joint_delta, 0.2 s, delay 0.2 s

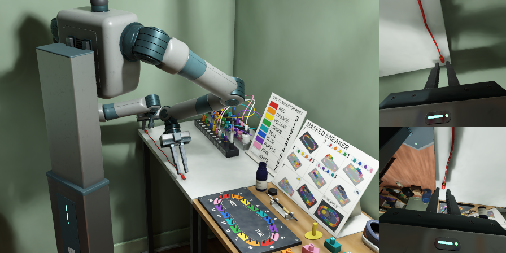R joints 58 16 -119 103 76 -98 40, 283 -183 857, -32 -58 -75, 87 -48 0, 21. L joints 8 16 -37 102 -25 -101 -91, 518 280 858, 35 57 -74, -85 53 1, 21. Torso joints 927. Base. Camera -1036 -1377 1813, 69 61 -39, 66 -75 -1

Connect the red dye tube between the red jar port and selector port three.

R486495494472487512485500 L496497497471497526516500 B500500500
